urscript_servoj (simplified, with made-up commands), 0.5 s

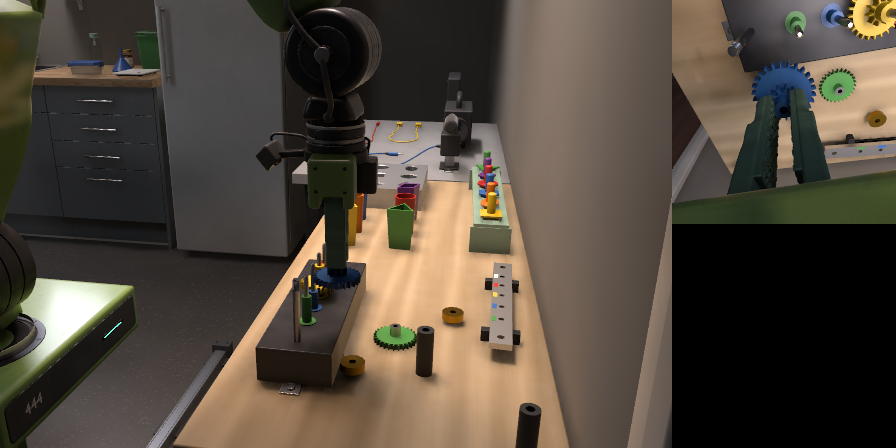R joints 3 15 130 -1 35 -7, 588 -27 131, 1 -1 -100, -8 100 -1, 12. Torso joints 544. Base. Camera 718 -699 426, -18 93 -33, 98 19 0
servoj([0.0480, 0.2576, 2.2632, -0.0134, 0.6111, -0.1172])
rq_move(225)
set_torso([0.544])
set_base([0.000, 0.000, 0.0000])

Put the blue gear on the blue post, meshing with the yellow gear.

servoj([-0.0591, 0.2107, 2.3381, 0.0045, 0.5888, -0.0567])
rq_move(254)
